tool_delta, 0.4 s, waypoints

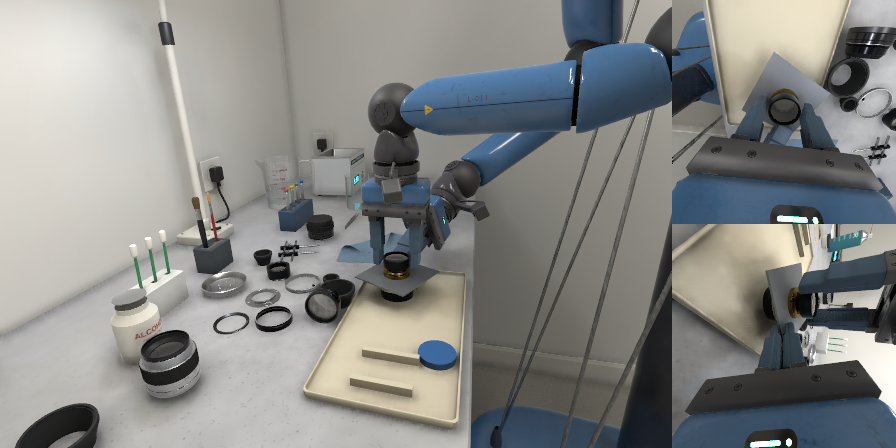R 94 287 607, -64 44 -63, -31 -90 -31, 7. L 79 258 554, 0 100 0, -93 0 38, 49. Base. Camera 330, -2 33 94, 100 7 0

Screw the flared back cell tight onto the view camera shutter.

R500498499502500500493 L501501501500500391500 B501500500
